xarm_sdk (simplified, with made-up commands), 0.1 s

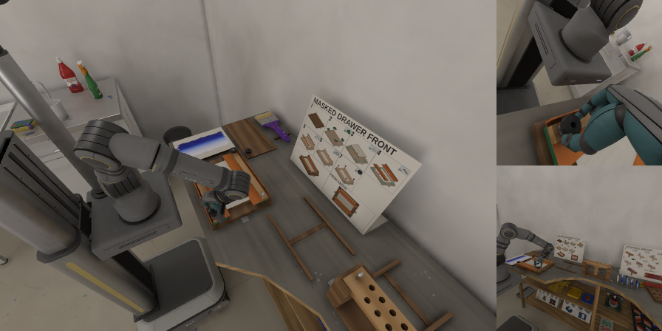R 289 -172 71, -1 0 -100, -52 86 1, 14, tips 12 20 104, 13 56 105, 6 38 52. Base. Camera 233 -615 703, 28 65 -71, 89 -45 -5
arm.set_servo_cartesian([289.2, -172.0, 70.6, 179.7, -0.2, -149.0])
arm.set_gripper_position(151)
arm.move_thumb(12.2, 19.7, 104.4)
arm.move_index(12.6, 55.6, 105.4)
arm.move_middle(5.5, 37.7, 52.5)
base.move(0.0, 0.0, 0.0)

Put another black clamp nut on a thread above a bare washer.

arm.set_servo_cartesian([289.7, -171.7, 65.3, 179.7, -0.2, -149.0])
arm.set_gripper_position(0)
arm.move_thumb(13.6, 30.9, 101.6)
arm.move_index(14.4, 44.0, 102.4)
arm.move_middle(5.5, 37.7, 52.4)
base.move(-0.2, 0.0, 0.0)
